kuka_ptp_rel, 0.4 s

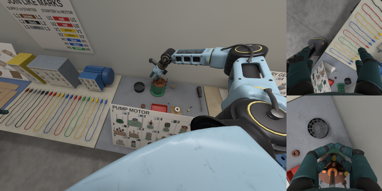R joints 84 63 -107 89 -93 47 -94, 550 -329 137, 30 15 -94, 52 -85 3, 0, tips 18 -7 131, 19 8 130, -19 12 131, -19 -13 131. L joints 136 83 -123 113 -80 100 29, 399 383 354, 0 0 -100, 100 0 0, 112, tips 19 66 131, 19 -66 131, -19 -66 131, -19 66 131. Torso joints 850. Base. Head -26 57. Camera 116 -30 686, 48 -24 -84, -43 -90 0

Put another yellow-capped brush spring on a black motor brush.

R: PTP_REL {A1 0.01, A2 0.03, A3 -0.01, A4 0.05, A5 -0.03, A6 0.00, A7 0.03}
R: GRIP(18.6)
R: SET_thumb({thumb_x 0.0, thumb_y -7.3, thumb_z 0.1})
R: SET_index({index_x 0.0, index_y 6.8, index_z 1.4})
R: SET_middle({middle_x 0.0, middle_y 6.0, middle_z 1.0})
R: SET_ring({ring_x 0.0, ring_y -5.8, ring_z 1.0})
